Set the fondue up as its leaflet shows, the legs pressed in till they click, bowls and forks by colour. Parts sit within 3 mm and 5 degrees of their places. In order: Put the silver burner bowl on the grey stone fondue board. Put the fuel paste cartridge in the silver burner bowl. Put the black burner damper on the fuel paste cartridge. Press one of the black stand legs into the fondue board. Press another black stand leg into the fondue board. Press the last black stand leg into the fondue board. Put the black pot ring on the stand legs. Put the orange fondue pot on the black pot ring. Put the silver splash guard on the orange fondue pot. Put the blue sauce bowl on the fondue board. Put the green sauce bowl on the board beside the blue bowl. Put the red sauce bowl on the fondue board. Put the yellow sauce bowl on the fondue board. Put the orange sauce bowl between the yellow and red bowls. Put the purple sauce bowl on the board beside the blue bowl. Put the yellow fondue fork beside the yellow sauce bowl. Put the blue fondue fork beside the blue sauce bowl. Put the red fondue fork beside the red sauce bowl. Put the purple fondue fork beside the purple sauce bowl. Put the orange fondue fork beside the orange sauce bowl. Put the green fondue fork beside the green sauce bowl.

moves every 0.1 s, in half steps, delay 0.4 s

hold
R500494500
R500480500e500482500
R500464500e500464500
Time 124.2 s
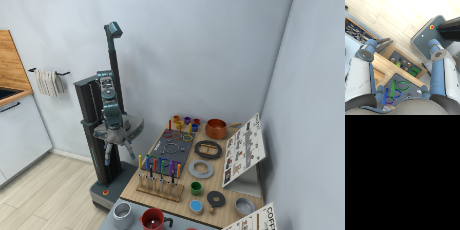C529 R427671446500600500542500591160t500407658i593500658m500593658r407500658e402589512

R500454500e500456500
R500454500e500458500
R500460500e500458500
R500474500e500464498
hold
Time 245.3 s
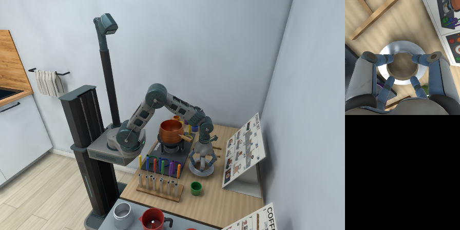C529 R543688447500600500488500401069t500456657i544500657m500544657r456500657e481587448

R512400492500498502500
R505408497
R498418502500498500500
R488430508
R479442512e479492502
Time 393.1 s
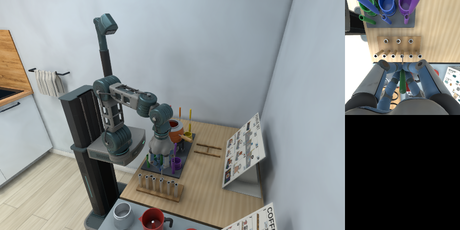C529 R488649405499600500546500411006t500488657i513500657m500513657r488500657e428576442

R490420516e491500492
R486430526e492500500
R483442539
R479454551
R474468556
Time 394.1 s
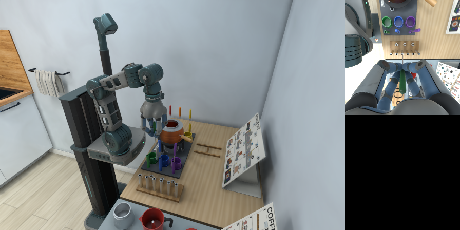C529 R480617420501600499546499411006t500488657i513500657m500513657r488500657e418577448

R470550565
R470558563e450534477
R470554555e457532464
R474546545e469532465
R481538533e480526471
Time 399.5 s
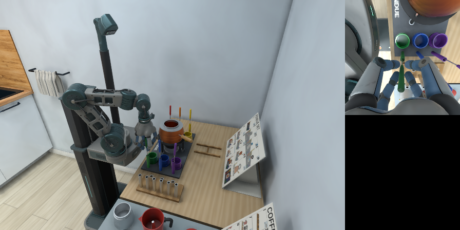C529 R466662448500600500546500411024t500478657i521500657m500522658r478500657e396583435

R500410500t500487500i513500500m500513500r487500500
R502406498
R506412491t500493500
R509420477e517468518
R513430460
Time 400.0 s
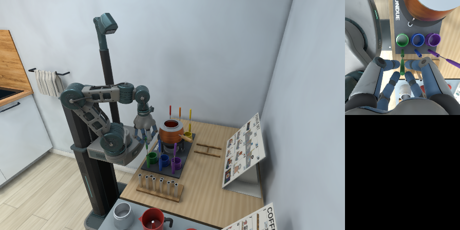C529 R465646448501600501546500411030t500475658i524500657m500524658r476500657e394583436

R508442444
R516462436
R514482435
R506500444
R505512456
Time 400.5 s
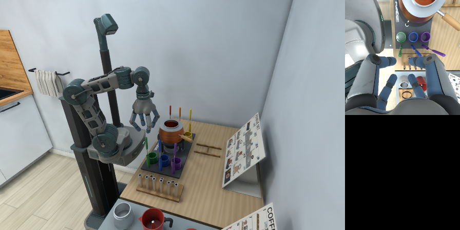C529 R467624442501600501546500411050t500466658i534500657m500534658r466500657e398578440

R505512475
hold
hold
hold
hold
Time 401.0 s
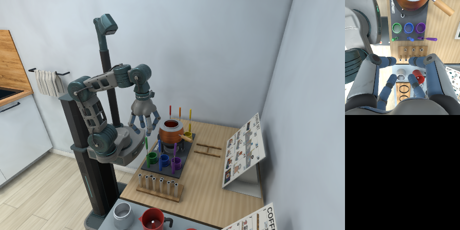C529 R470622428500600501546501411050t500466658i534500657m500534658r465500657e402577442

hold
hold
hold
hold
hold
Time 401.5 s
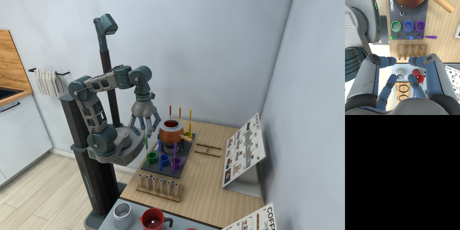C529 R470622427500600500546500411050t500466658i534500657m500534658r466500657e402577442

hold
hold
hold
hold
hold
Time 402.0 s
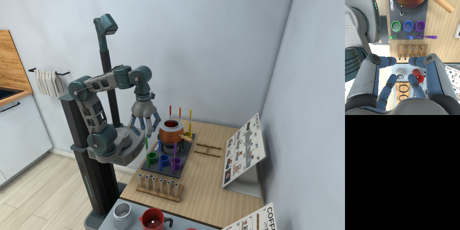C529 R470622427500600500546500411050t500466658i534500657m500534658r466500657e402577442

done
